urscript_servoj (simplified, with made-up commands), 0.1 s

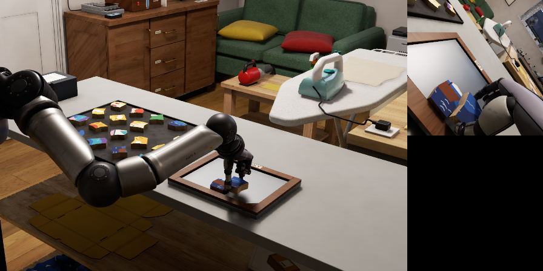R joints 130 131 72 95 -104 -70 -19, 263 -595 888, 0 -2 -100, 96 -29 0, 30, tips 13 9 104, 12 65 105, 5 38 53, -9 36 47. Torso joints 741. Base. Camera -913 -849 1522, 88 26 -39, 29 -96 3
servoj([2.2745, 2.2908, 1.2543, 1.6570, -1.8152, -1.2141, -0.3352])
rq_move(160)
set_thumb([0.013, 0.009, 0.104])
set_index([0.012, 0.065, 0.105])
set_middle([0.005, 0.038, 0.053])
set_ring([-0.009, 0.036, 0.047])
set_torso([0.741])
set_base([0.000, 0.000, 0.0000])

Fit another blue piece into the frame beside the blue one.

servoj([2.2756, 2.2964, 1.2376, 1.6604, -1.8197, -1.1991, -0.3328])
rq_move(208)
set_thumb([0.014, 0.022, 0.103])
set_index([0.013, 0.053, 0.104])
set_middle([0.005, 0.037, 0.054])
set_ring([-0.009, 0.035, 0.047])
set_base([0.000, 0.000, 0.0001])
